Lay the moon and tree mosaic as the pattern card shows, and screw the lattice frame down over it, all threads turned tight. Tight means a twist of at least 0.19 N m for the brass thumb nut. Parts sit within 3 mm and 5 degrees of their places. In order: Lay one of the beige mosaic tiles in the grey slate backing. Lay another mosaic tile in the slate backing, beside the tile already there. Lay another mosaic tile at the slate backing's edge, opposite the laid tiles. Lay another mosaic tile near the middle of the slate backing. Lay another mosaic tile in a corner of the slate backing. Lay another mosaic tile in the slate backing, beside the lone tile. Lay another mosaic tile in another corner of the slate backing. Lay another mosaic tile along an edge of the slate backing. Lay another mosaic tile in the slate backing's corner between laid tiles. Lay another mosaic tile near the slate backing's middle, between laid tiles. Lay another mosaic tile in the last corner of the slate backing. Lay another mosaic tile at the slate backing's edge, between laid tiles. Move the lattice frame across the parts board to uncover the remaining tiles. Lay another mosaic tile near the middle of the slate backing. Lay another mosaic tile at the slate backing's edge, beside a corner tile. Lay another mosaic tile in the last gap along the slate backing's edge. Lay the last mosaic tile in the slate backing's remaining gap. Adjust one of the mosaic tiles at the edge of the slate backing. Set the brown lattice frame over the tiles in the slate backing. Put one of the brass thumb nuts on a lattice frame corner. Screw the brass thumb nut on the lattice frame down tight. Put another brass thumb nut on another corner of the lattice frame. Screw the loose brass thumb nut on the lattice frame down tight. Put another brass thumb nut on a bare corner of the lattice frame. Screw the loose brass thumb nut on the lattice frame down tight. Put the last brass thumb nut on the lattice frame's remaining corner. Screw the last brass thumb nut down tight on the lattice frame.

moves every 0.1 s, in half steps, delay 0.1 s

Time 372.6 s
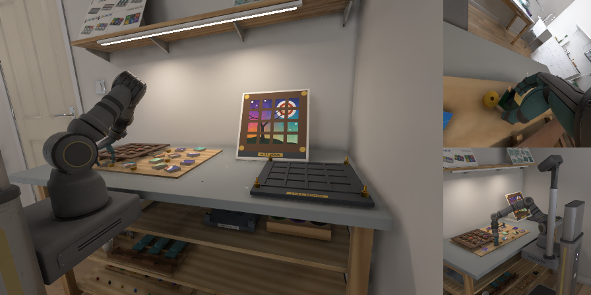C512 R368559490500600501406500465044t513511605i518567605m504568605e427485437

R501464498498500499500
R517440498498508499500
R548422498498522499500
R588430495500542500500
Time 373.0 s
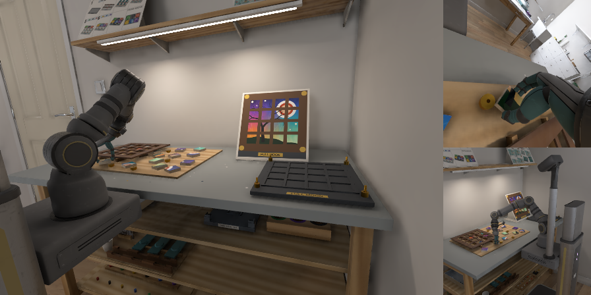C512 R371550490500600500405500470043t513511604i518566605m504567605e427481433

R625456488500560500500
R650484480500572500500
R662498473500576500500
R662500467500576500500
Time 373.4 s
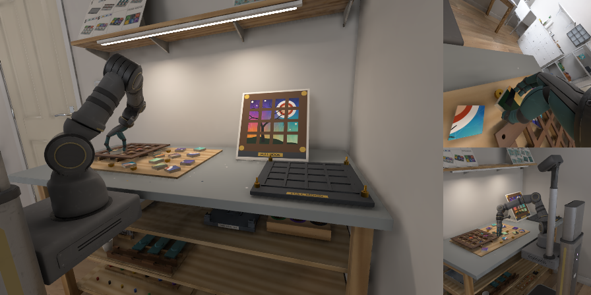C512 R395545487500600500400500509043t513511604i518566605m504567605e431471414

R661500462498576499500
R659500456498574499500
R658500451498574499500
R656500444500572500500
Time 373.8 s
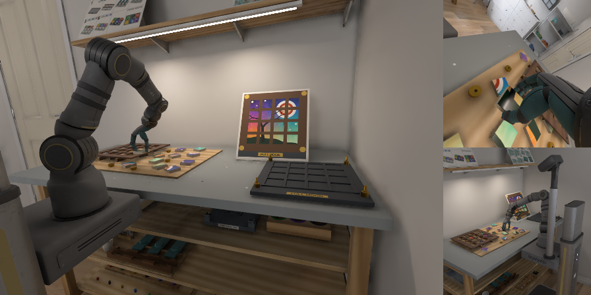C512 R420545480500600500412500548043t513511604i518566605m504567605e428466399

R653498440498572499500
R649498432498572499500
R646498425498572499500
R644500420501572498500
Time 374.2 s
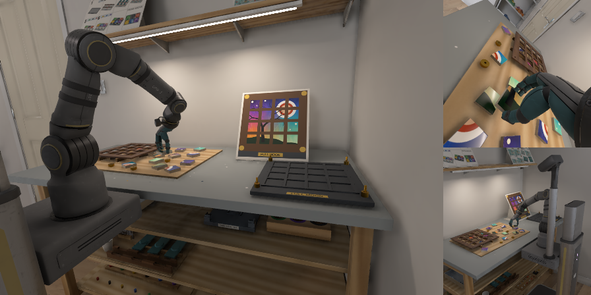C512 R446545469500600500441500581043t513511604i518566605m504567605e422464393

R641500416501574498500
R636500410499574498500
R632500403498574499500
R629498398498572499500
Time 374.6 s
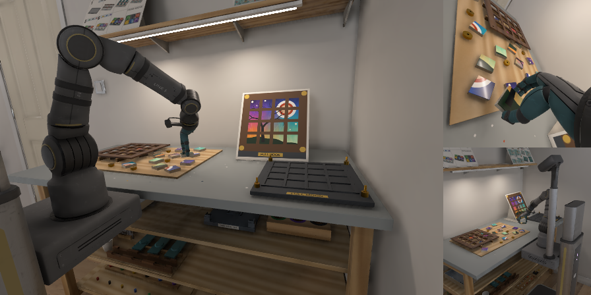C512 R471545453500600500483500598043t513511604i518566605m504567605e420463389

R624498392500574500500
R610500399500568500500
R587500416499556498500
R557500443499538498500
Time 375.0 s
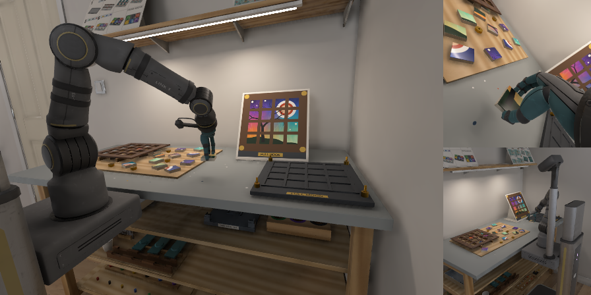C512 R491545435499600500526500597043t513511604i518566605m503567605e422464386

R529498470
hold
hold
hold
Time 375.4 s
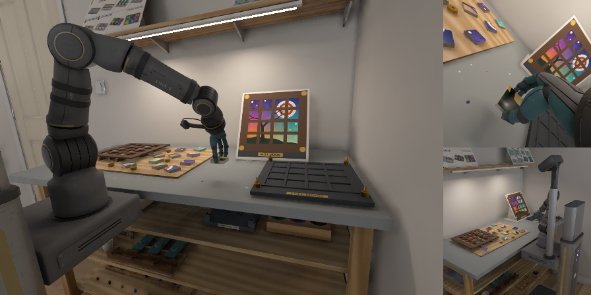C512 R497545429500600500537500593043t513511604i518566605m504567605e422464385

hold
hold
R499500504
hold
R499500504
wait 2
B500497500
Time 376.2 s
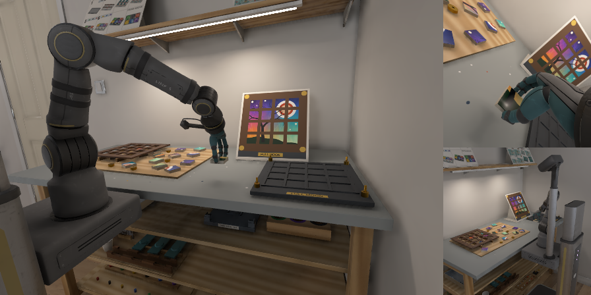C512 R496545429500600500537500593043t513511604i518566605m504567605e422464385

B499488500
B497475500
R504502499 B496461500
B495450500
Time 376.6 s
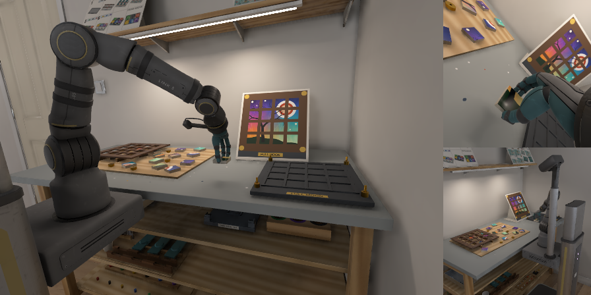C512 R504545425501600500537500593043t513511604i518566605m504567605e430464381

B494442500
B494437500
B494434500
B494434501
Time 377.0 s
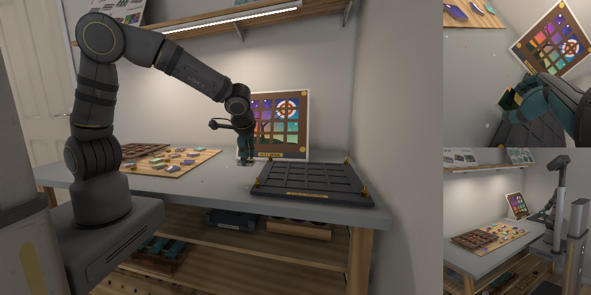C512 R524545415500600500537500593043t513511604i518566605m504567605e452464370

B494438501
B494445500
B495455500
B497466500
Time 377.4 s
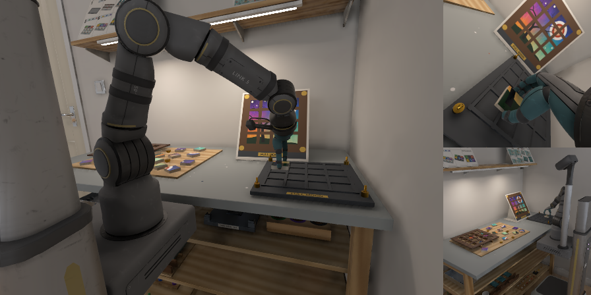C512 R546545404500600500537500593043t513511604i518566605m504567605e473464359

B498480500
hold
hold
hold
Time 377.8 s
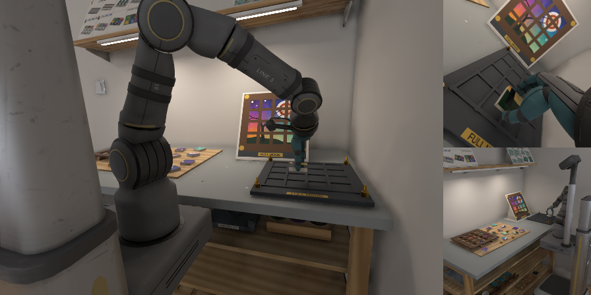C512 R552545401500600500537500593043t513511604i518566605m504567605e477464356

hold
R498518501
R493538504500502500500
R495552505
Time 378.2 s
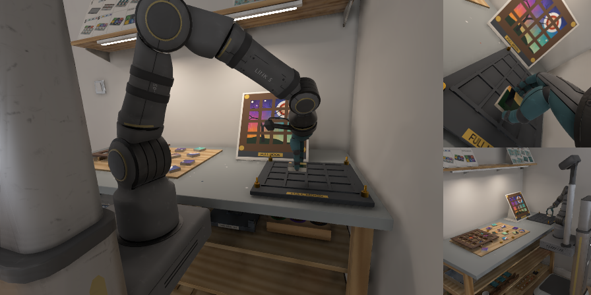C512 R551547401500600500537500593043t513511604i518566605m504567605e478464356

R497552503
R499544502
R500534500
hold
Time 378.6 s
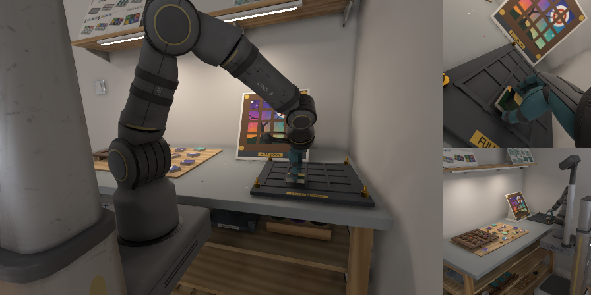C512 R551555401500600500538500593043t513511604i518566605m504567605e482466354

hold
R499500502
hold
hold
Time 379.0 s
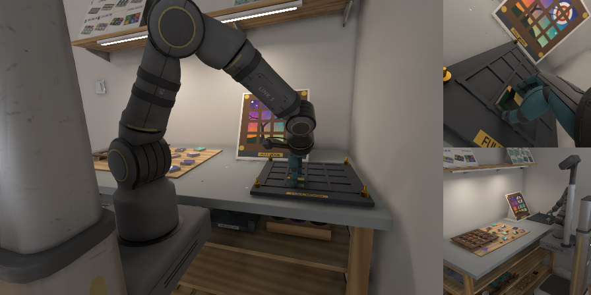C512 R551557401500600500538500593043t513511604i518566605m503567605e483467353

Rt500507500i499496500m500497500
Rt500501500i500501500m500501500
Rt500499500
Rt500499500i500502500m500502500
Rt500498500i500502500m500502500
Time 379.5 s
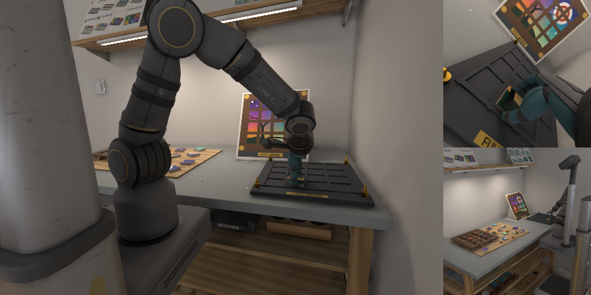C512 R551557401500600500538500593047t513509604i518568605m503568605e482467353

hold
Rm500502500
Rm500501500
R502498501
R502496501
R500482500
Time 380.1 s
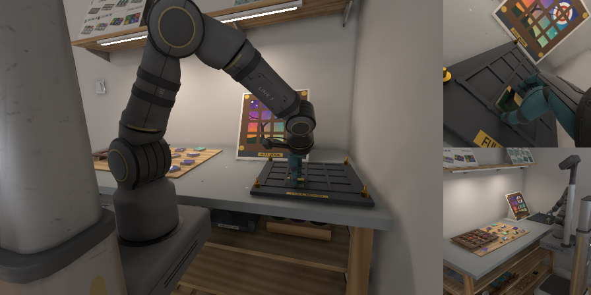C512 R551557401500600500538500593050t513508604i518570605m503570605e482467353

R499462502t500501500
R493446517500496500500
R482444543500490500500
R464458579499480502500
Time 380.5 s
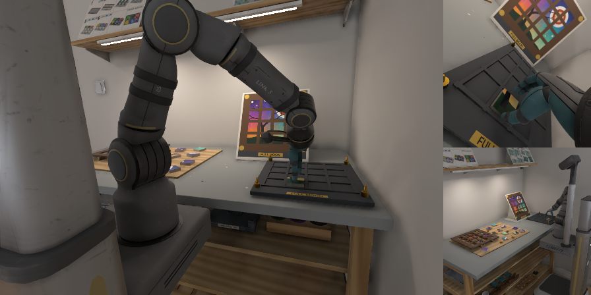C512 R550550402501600500537500593049t513508604i518570605m503570605e478464357

R445476614499472502500
R427492634500466500500
R411498638500462500500
R400500633500462500500
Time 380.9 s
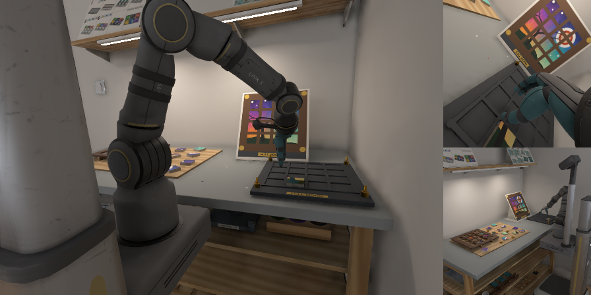C512 R540546422500600499520501598049t513508604i518570605m503570605e478464362

R392500624502462501500
R384500616502462501500
R378500608502462501500
R370500600500462500500
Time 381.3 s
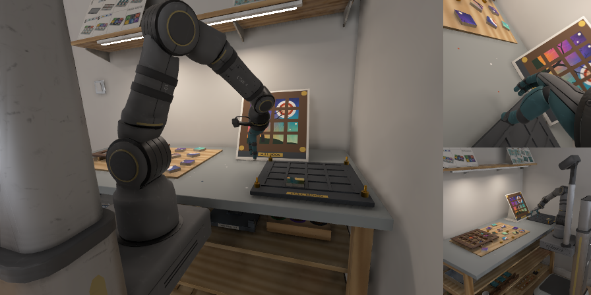C512 R521546444500600500497500600049t513508604i518570605m503570605e478464367

R364500590500462500500e505504526
R356500580501462502500
R351500568501462502500
R346500556501462502500
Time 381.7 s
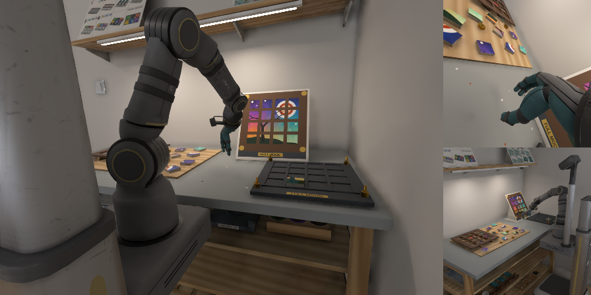C512 R494546461500600500471500596049t513508604i518570605m503570605e478464372

R342500547500462500500
R341500536500462500500
R340498525500462500500
R339502513502462501500
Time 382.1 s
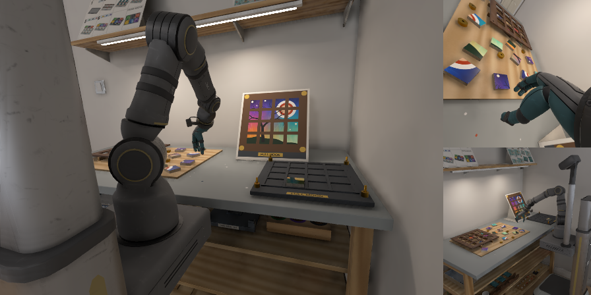C512 R466546468501600499450501586049t513508604i518570605m503570605e476464378

R338508502501462502500
R353520494501466502500
R379532488499472502500
R420532489500480500500
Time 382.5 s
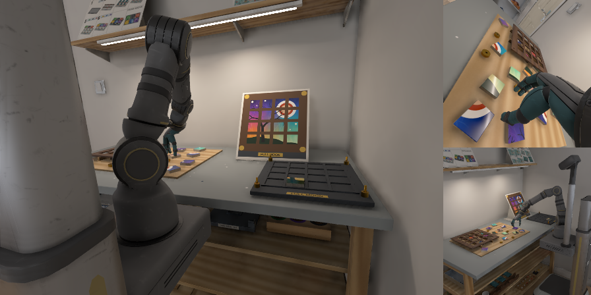C512 R442548469500600500434500575049t513508604i518570605m503570605e473465384

R458520493
hold
hold
hold
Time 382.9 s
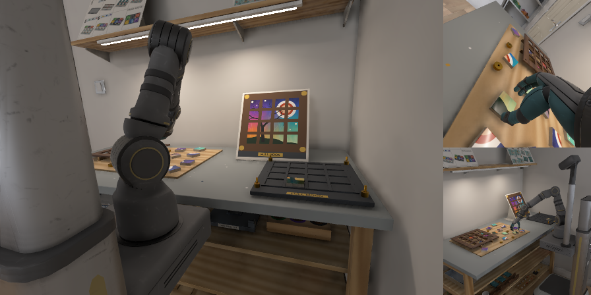C512 R434552467501600500429500571049t513508604i518570605m503570605e473466386

hold
hold
R504498499
hold
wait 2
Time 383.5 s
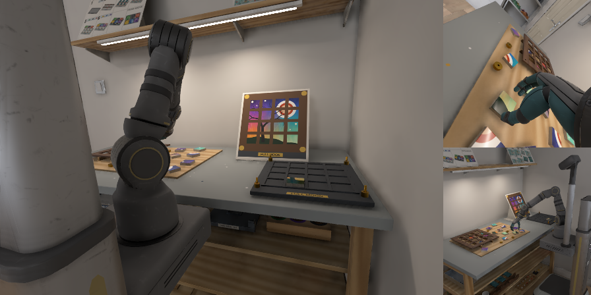C512 R434552467500600500429500571049t513508604i518570605m503570605e474466386

R504514501t500498500i500503500m500503500
R506526500499500502500t500496500i500505500m500504500
R504538499m500504500
R504536501
R502526501
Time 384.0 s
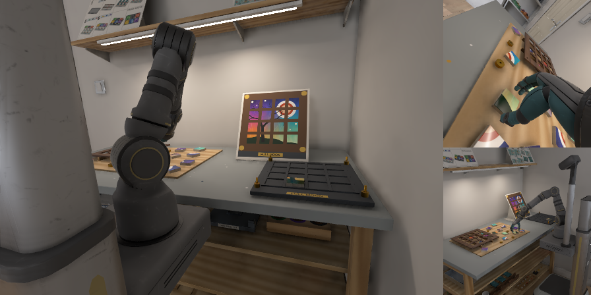C512 R435557467499600500429500571057t513505604i518574605m503574605e476468389

hold
hold
hold
Rt500503500i500497500m500497500
Rt500506500i500495500m500495500
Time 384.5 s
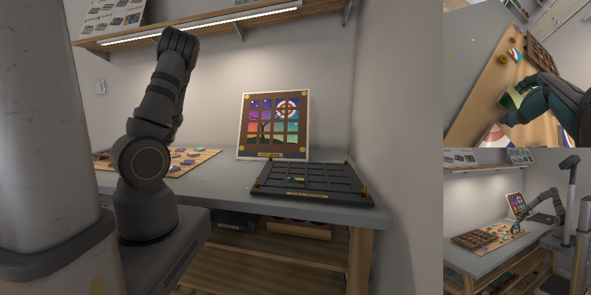C512 R435559467500600500429500571056t513505604i518574605m503574605e477468389

Ri500495500m500495500
Rt500505500i500495500m500495500
Rt500504500i500495500m500495500
Rt500499500i500495500m500495500
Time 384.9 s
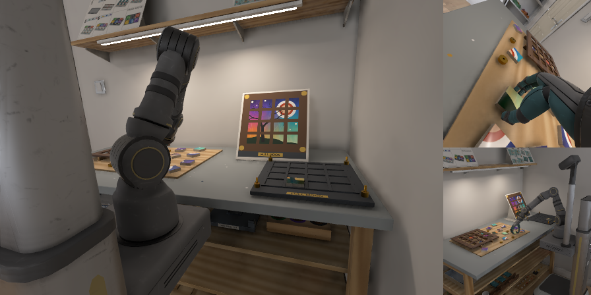C512 R435559467500600500429500571046t513510605i518568605m503568605e477468389

Rt500503500i500499500m500499500
Rt500509499i500497499
Rt501515498i500494499m500499499
Rm500497499
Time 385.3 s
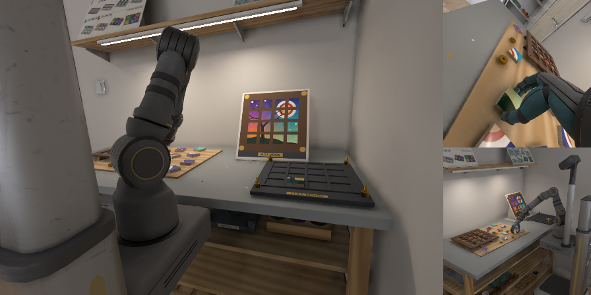C512 R435559467500600500429500571044t513511604i518568605m503568605e477468389

R500496500i499491500m500494499
R500476500i499491499
R506452502502502499500
R529432506502506499500
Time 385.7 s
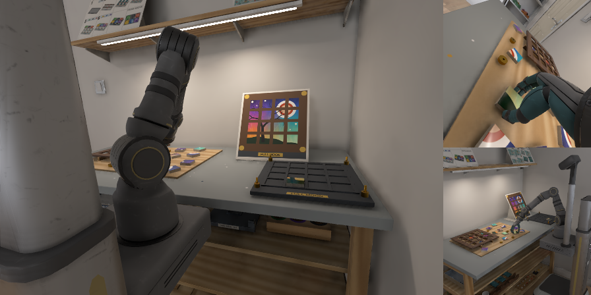C512 R435557467500600500429500571043t513512604i517567605m503568605e476467387

R561426512500512500500
R601444519499522502500
R631468521499528502500
R650488513500532500500
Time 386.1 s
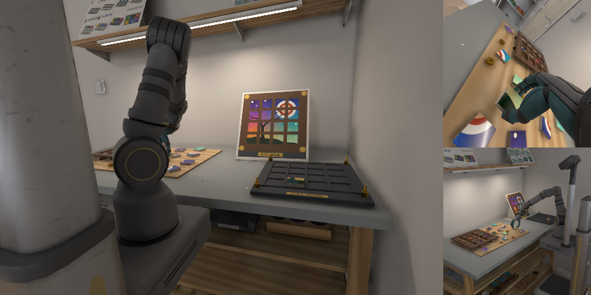C512 R446545470500600501436499577043t513511604i517567605m503567605e475465381

R654496504500532500500
R655498494500532500500
R655500486500532500500
R653500477499532498500
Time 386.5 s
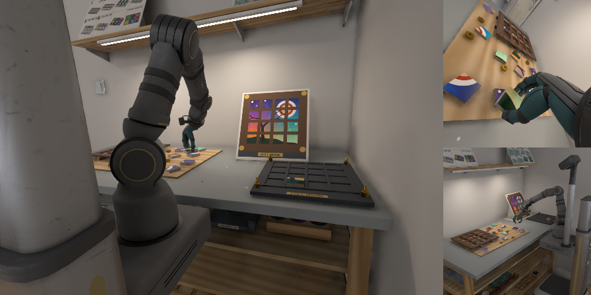C512 R473545470499600501452499588043t513511604i517567605m503567605e479465377

R651500468499532498500t500513498
R648500457498532499500
R644500448500532500500
R641500438500532500500
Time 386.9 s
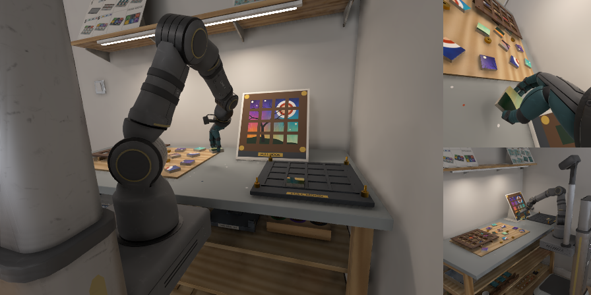C512 R500545464499600500470500595043t513511604i517567605m503567605e483466373

R637500431501532498500
R633500422500532500500
R627500414500530500500
R621500404500530500500
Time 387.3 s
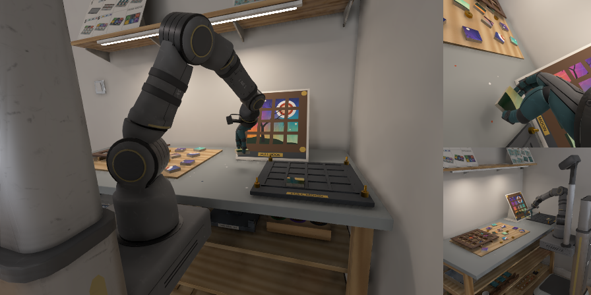C512 R524545451500600501489499599043t513511604i517567605m503567605e486467368

R614502398498530499500
R608500392498530499500
R603500387498530499500
R595500378500530500500e507506458
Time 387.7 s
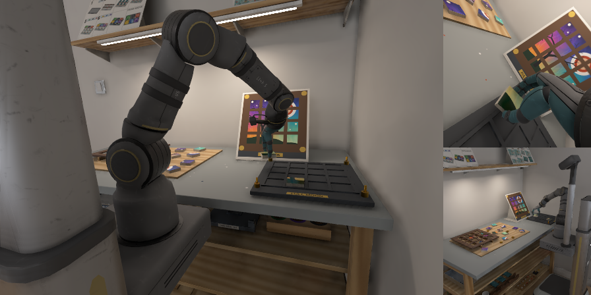C512 R544545432499600500508500600043t513511604i517567605m503567605e487468362

R588502374500532500500e505508458
R578508370500530500500
R570516370498530499500
R553526386498524499500
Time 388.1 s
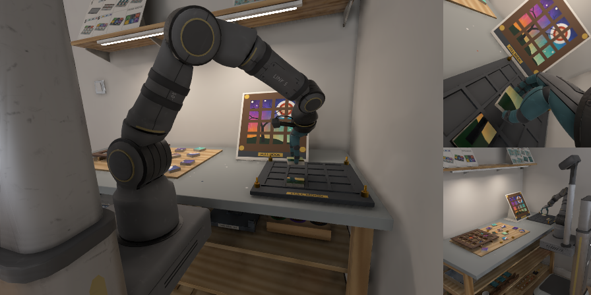C512 R559546410500600501526499597043t513511604i517567605m503567605e489470354

R538532411498520499500
R520526447
hold
hold
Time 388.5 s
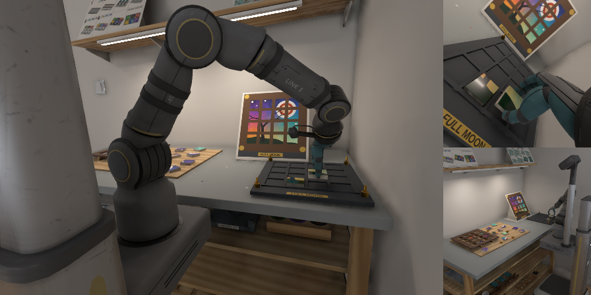C512 R565551395500600500536500593043t513511604i517567605m503567605e490471351

hold
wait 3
R499500504
hold
hold
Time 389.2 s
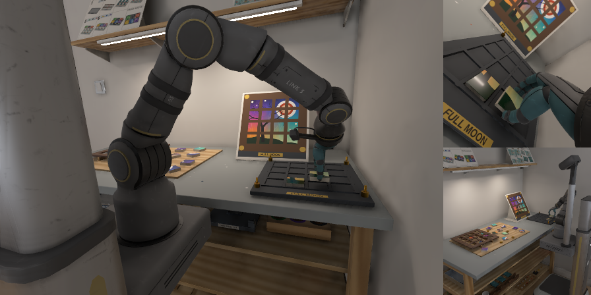C512 R565551395500600500536500593043t513511604i517567605m503567605e490471351

hold
R499512504
R497526505
R497532505
R499528504
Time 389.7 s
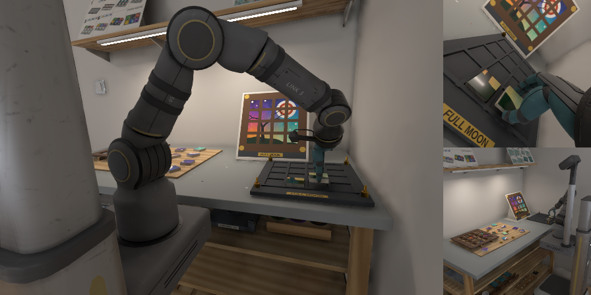C512 R565554396500600500536500593043t513511604i517567605m503567605e491472350

R499518502
hold
hold
hold
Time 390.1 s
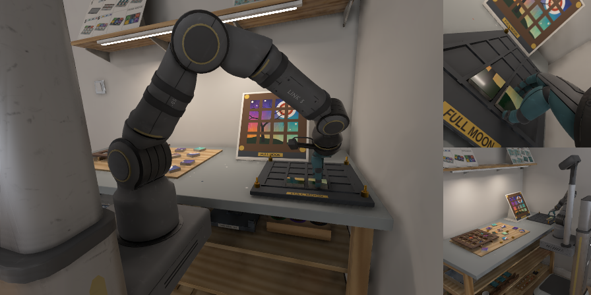C512 R564557396500600500536500593043t513511604i517567605m503567605e492473350

Rt500510499i500494499m500496499
Rt500503500i500498500m500499500
Rt500499500i500501500m500501500
Rt500499500i500501500m500501500
Rt500498500i500502500m500502500
Rm500502500
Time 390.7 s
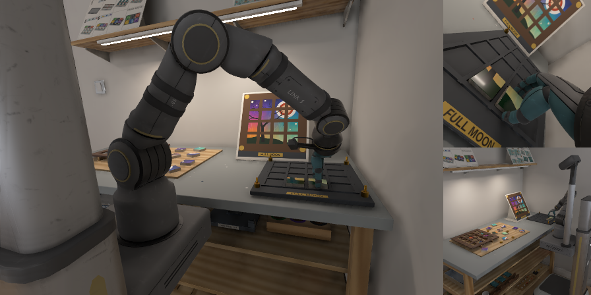C512 R564557396500600500536500593047t512509604i517569605m503569605e492473350

hold
hold
hold
R500496500
R500490500
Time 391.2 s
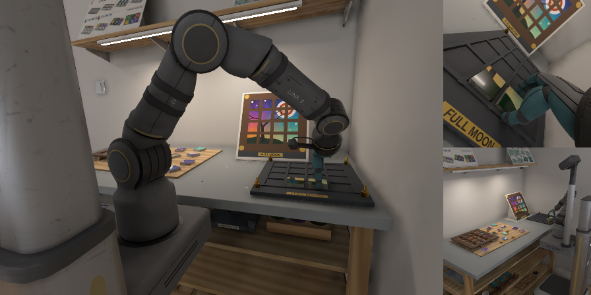C512 R564557396500600500536500593049t512508604i517570605m503570605e492473350

R499472502
R497452505500498500500
R476444520501488498500
R450448540500476500500
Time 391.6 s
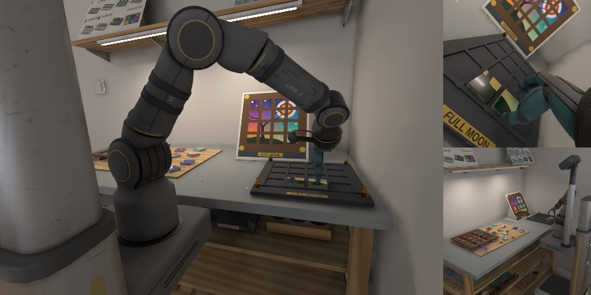C512 R563550397500600500535500594049t512508604i517570605m503570605e489471351

R414466566500462500500
R390482584500452500500
R375496595500444500500
R372500598499442502500
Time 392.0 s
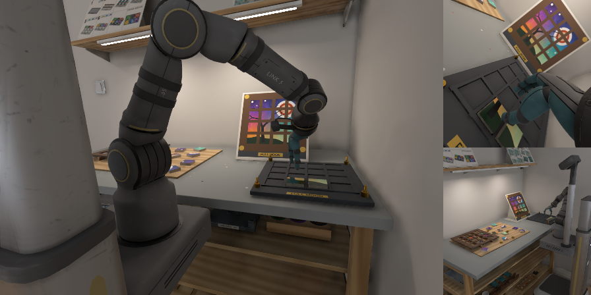C512 R546546410501600500509500600049t512508604i517570605m503570605e481466356

R372500600499440502500e479488523
R369500602499440502500e486492521
R369500602500440500500
R370500600502442501500
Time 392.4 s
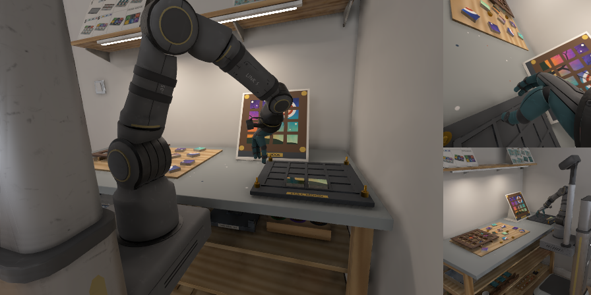C512 R524546428501600500473500596049t512508604i517570605m503570605e478464361

R370500600501442502500
R370500600501442502500
R372500600500442500500
R372500600500442500500
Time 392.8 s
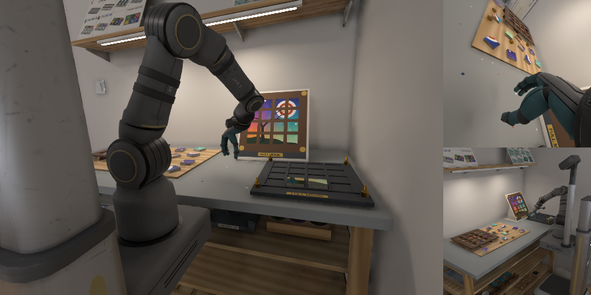C512 R501546445500600500441500581049t512508604i517570605m503570605e481465366

R372498600500442500500
R372500600501442502500
R372506598502442501500
R375514595502444501500
